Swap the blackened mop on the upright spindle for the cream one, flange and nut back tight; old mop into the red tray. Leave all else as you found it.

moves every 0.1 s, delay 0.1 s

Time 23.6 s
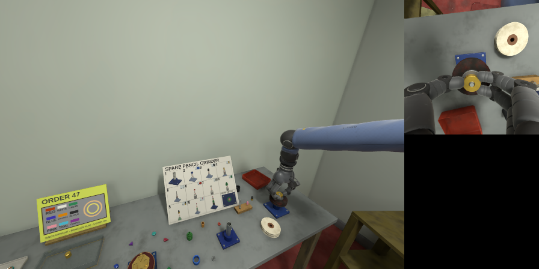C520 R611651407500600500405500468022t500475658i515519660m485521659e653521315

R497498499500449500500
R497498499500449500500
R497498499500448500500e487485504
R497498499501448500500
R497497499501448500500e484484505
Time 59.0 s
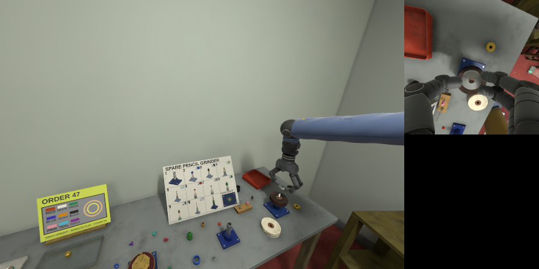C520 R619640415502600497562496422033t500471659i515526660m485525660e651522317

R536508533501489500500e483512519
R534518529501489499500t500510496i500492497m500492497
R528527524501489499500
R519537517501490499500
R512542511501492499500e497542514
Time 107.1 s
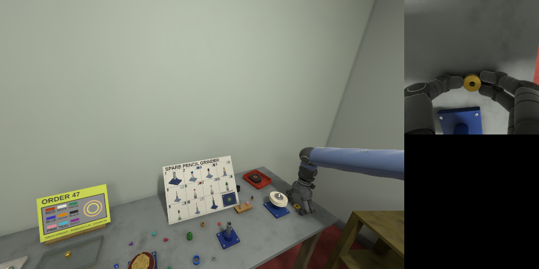C520 R642676410500600500521500402029t500473658i515524660m485524660e664545311

Rt500499500i500501500m500500501
Rt500503498i500498499m500497499
Rt500508496i500494497m500494497
Rt500511495i500491496m500491496
R499498500
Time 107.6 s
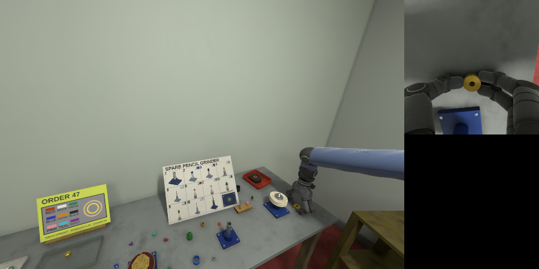C520 R642676410500600500521500402024t500475658i515521660m485521660e664545311

R499495500t500511495i500490496m500490496
R499488499
R499479499m500490496
R498469499500498500500
R497463499500495500500
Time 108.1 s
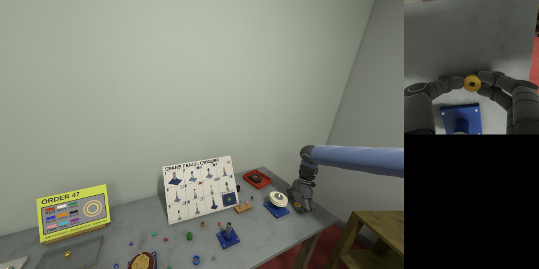C520 R642672410500600500521500402022t500476658i515521659m485521660e664543310

R496461499500491500500
R495463499500487500500e494477500
R493466500500484500500e493478501
R489470499499482500500
R484474498499481500500
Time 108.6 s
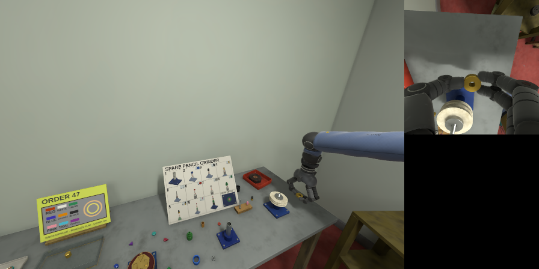C520 R639652410500600501542501409022t500476658i515521659m485521660e663529308

R479477498500481500500
R475482498500481500500
R472486498500481500500
R471491497499481500500
R472495498500481500500
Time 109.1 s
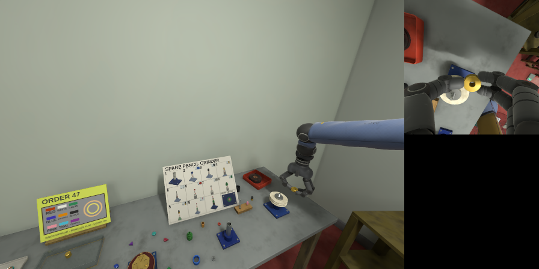C520 R629643409500600500569500428022t500476658i515521659m485521660e660522308

R473498498500481500500
R474501498500481500500
R475502498500482500500e489496509
R478503498500485500500
R484503498500488500500
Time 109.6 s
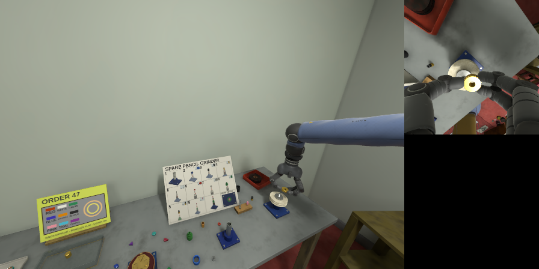C520 R615643408500600500590500457022t500476658i515521659m485521660e654518312

R490503499500492501500
R494501499500495501500
hold
hold
hold
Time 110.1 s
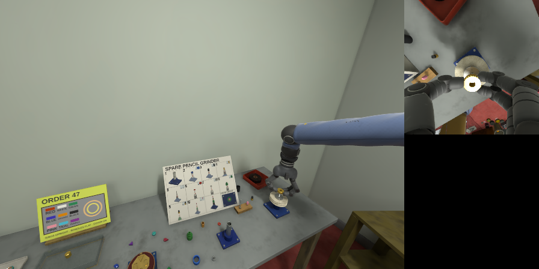C520 R610645407500600500595500470022t500476658i515521659m485521660e652518313

R498500500
R498502500
R498504500
R499505500
R499504500
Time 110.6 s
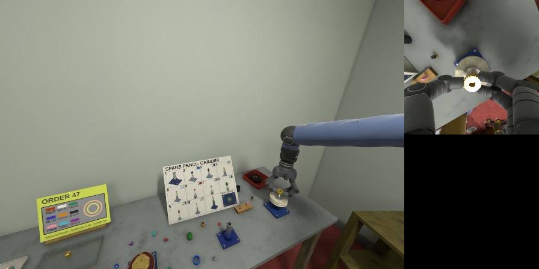C520 R610646408500600500595500470022t500476658i515521659m485521660e652518314

R499503499
R498502499
hold
hold
hold
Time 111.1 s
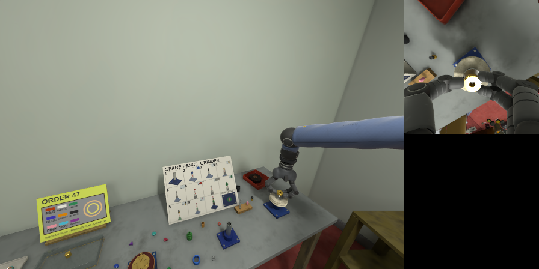C520 R610648408500600500595500470022t500476658i515521659m485521660e652520314

R498500500
R498503500t500510496m500489495
R498504499500500499500
R498504499500502499500
R498502500500512500500
R498500500500523500500
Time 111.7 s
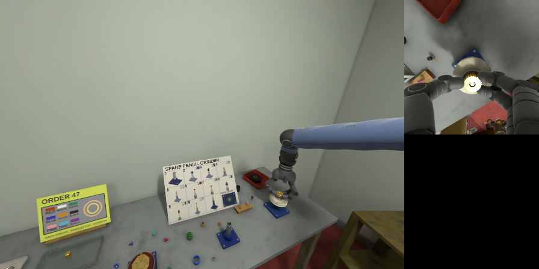C520 R610650408500600500594500466022t500476658i515521659m485521660e652521315

R499500500500536500500
R499500500500546500500e505516502
R499500500500550500500
R499500499500551499500
R499500499500551499500
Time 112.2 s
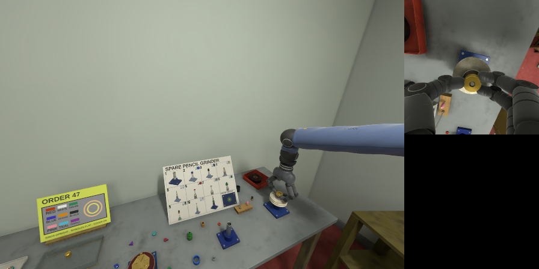C520 R611650408500600500546500411022t500476658i515521659m485521659e656527315

R499500499500551500500e505517501
R499500499500550500500
R499500499500551500500
R499500498500551500500
R499500498500550499500e503514501
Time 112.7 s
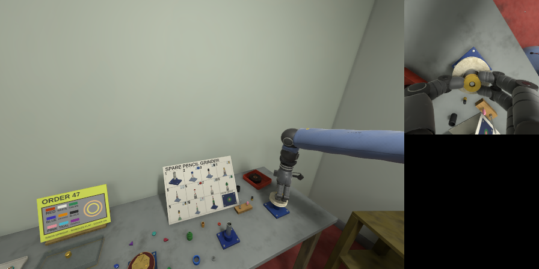C520 R611650408500600500455500411022t500476658i515520659m485520659e659535314

R499500498500549499500
R498500498500549500500
R498500498500549500500e502514501
R498500498499549500500
R498500497499548500500
